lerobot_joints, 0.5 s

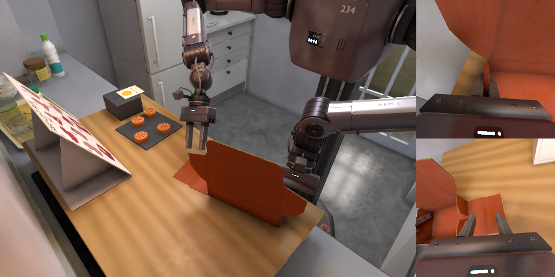R joints 85 63 -109 113 -28 -16 -57, 531 -161 169, 51 39 -76, 19 -92 -34, 44. L joints 81 36 -108 108 -66 -50 -8, 512 157 119, 57 16 -81, 24 -97 -2, 8. Torso joints 864. Camera 938 314 711, -54 -55 -64, -71 70 -1
{"right_j1.pos": 85.4, "right_j2.pos": 63.4, "right_j3.pos": -109.3, "right_j4.pos": 113.5, "right_j5.pos": -28.0, "right_j6.pos": -15.8, "right_j7.pos": -56.8, "right_grip.pos": 40, "left_j1.pos": 81.2, "left_j2.pos": 36.2, "left_j3.pos": -108.2, "left_j4.pos": 107.7, "left_j5.pos": -65.7, "left_j6.pos": -50.0, "left_j7.pos": -8.2, "left_grip.pos": 8, "t1.pos": 864.4}

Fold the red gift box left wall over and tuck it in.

{"right_j1.pos": 85.3, "right_j2.pos": 63.3, "right_j3.pos": -109.3, "right_j4.pos": 113.3, "right_j5.pos": -28.0, "right_j6.pos": -15.6, "right_j7.pos": -56.8, "right_grip.pos": 40, "left_j1.pos": 79.6, "left_j2.pos": 33.5, "left_j3.pos": -109.2, "left_j4.pos": 104.3, "left_j5.pos": -66.7, "left_j6.pos": -50.6, "left_j7.pos": -8.2, "left_grip.pos": 21, "t1.pos": 864.4}
